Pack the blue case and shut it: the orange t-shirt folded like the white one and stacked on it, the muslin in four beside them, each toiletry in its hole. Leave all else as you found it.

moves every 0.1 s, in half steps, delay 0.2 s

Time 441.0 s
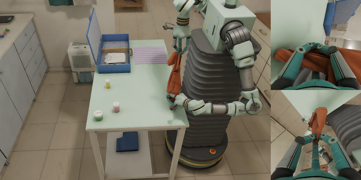C542 R556651495502600496588500548000t500496647i503509647m490504649e552594568 L551736499442534574442419492000t500505647i505498648m491494648e655711456

hold
hold
hold
hold
hold
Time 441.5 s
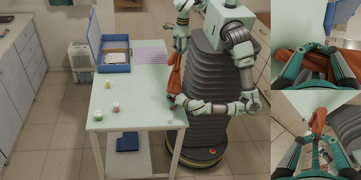C542 R556651495502600496588500548000t500496647i503509647m490504649e552594568 L551736499442534574442419492000t500505647i505497648m491494648e655711456

hold
hold
hold
hold
hold
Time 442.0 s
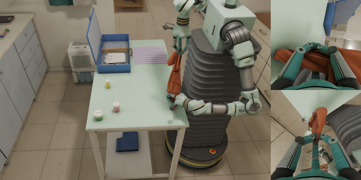C542 R556651495502600496588500548000t500496647i503509647m490504649e552594568 L551737499442534574442419492000t500505647i505497648m491493648e656711456

hold
hold
hold
hold
hold
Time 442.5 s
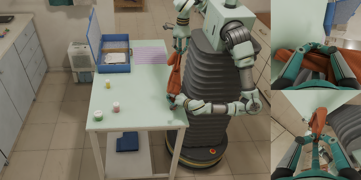C542 R556651495502600496588500548000t500496647i503509647m490504649e552594568 L551736499442534574442419492000t500505647i505497648m491493648e655711456

hold
R482498522 L503496502497500498500
R462506538 L504496500493500496500
R450508554 L507494500490500494500
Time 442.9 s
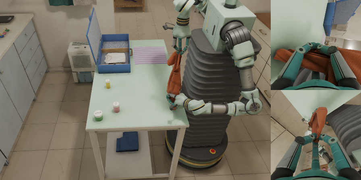C542 R556651495502600496588500548000t500496647i503509647m490504649e552594568 L551736499442534574442419492000t500505647i505497648m491493648e655711456

R450508561 L507494500488500493500
R454508566 L508494498487500490500
R456510567 L509494496486500489500
R454514570 L512494496484500488500
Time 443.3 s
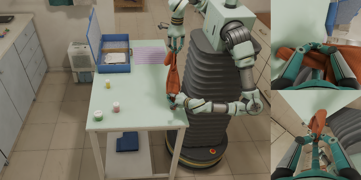C542 R549653501502600496588500548000t500496647i503509647m490504649e548595575 L552736498443539573440420496000t500505647i505497648m491493648e656709454

R451520571 L511492497482500487500
R449528574 L511492497482500487500
R447534578 L509492496482500487500
R447542578 L510492495481500486500
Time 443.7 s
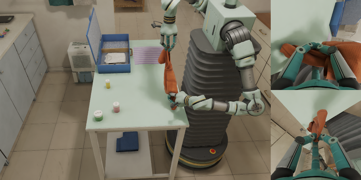C542 R541656512502600496588500548000t500496647i503509647m490504649e543597585 L553736498446549569434424502000t500505647i506497648m491493648e655707450

R450550577 L511492493481500486500
R451560575 L513492494479500485500
R453566572 L513490494479500485500
R455574569 L513490494479500485500
